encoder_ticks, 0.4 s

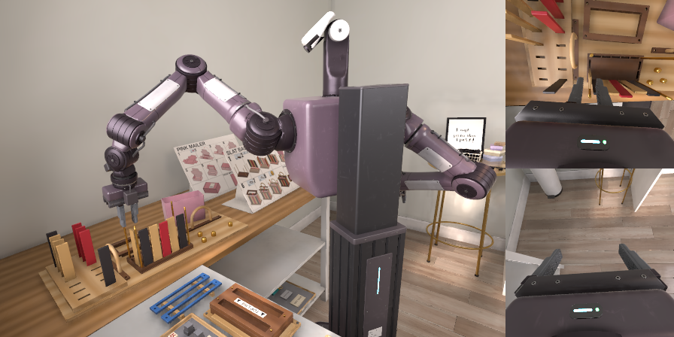R joints -49 31 12 126 25 -60 51, 322 -478 -6, 40 -55 -73, -81 -59 0, 110. L joints 134 28 88 113 62 17 -32, 164 622 173, 18 9 -98, 43 -90 0, 23. Torso joints 663. Base. Camera -721 499 542, 92 -28 -27, -31 -95 -6
1491,2403,2183,3484,2330,1362,2625,110,3574,2363,3052,3331,2748,2240,1686,23,663,0,0,2048

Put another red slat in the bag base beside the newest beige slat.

1491,2402,2184,3484,2328,1362,2626,110,3508,2389,3080,3160,2784,2366,1572,24,663,0,0,2048
